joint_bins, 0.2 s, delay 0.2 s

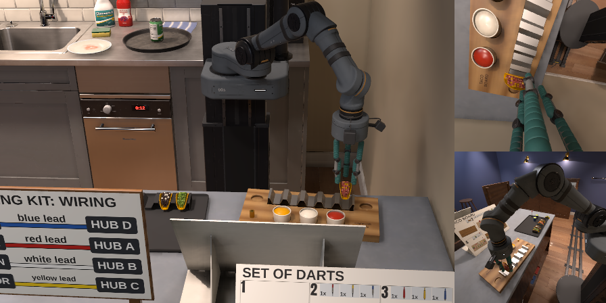R joints -35 -5 49 83 -15 57 60, 520 373 979, -1 0 -100, -57 -82 1, 37. Torso joints 863. Base. Camera 2099 204 1917, -87 -10 -48, -10 100 -3

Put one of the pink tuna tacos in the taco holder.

128 128 129 127 128 129 128 66 128 128 128 128
